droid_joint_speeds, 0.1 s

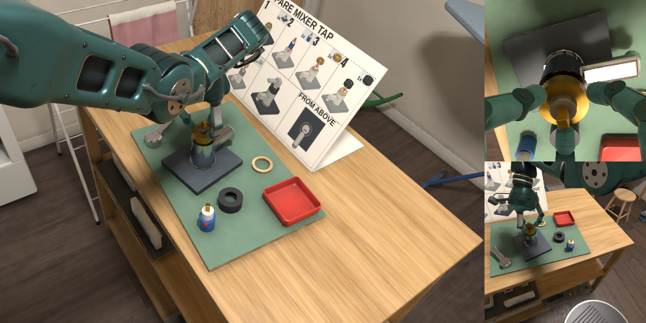R joints -7 42 46 35 -109 63, 549 122 142, 0 0 -100, 63 -77 0, 41, tips 0 -27 153, 26 15 155, -25 14 154. Torso joints 830. Base. Camera 24 -325 778, 57 36 -73, 62 -78 9

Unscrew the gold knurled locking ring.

[0.04, -0.55, 0.99, 0.18, 0.94, 1.86, 0.75, 0.000, 0.000, 0.000, 0.000, 0.000, 0.000, 0.000, 0.000, 0.000, 0.001, 0.000, 0.000, 0.00]
